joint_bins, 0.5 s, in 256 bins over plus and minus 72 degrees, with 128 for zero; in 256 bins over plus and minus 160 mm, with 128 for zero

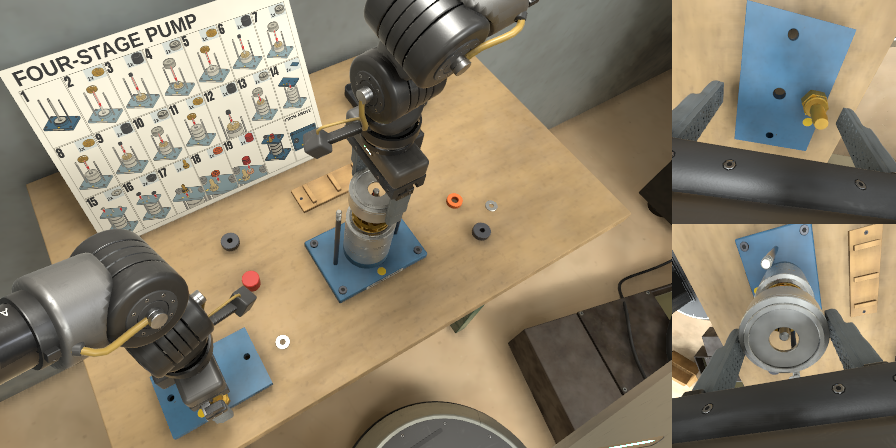R joints 107 -2 -112 96 -65 14 98, 480 0 183, 0 0 -100, 100 0 0, 76. L joints 93 44 -123 121 -62 -14 73, 407 305 54, 0 0 -100, -100 0 0, 110. Torso joints 789. Camera 200 243 739, 41 -27 -87, -50 -87 3

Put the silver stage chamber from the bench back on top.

120 126 124 125 131 120 127 149 119 127 127 121 133 123 122 254 128
